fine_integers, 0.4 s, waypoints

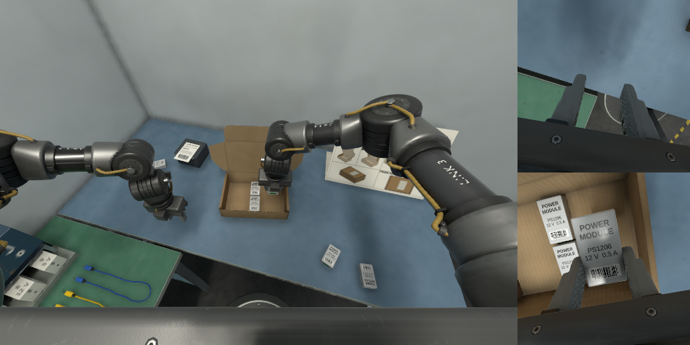R 543 -55 122, 22 -1 -98, -5 -100 0, 41. L 420 284 123, 3 0 -100, -14 -99 0, 40. Base. Head 0 52. Camera 126 1 751, 62 0 -79, 0 -100 0
54330,-5473,12171,31162,-702,3480,4144,41964,28396,12305,-31329,2145,-479,4021,0,0,0,14,9068

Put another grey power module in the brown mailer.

57654,-5668,6304,31157,-696,3492,3556,41935,28356,12333,-31324,2148,-483,4021,3,-1,1,10,9061
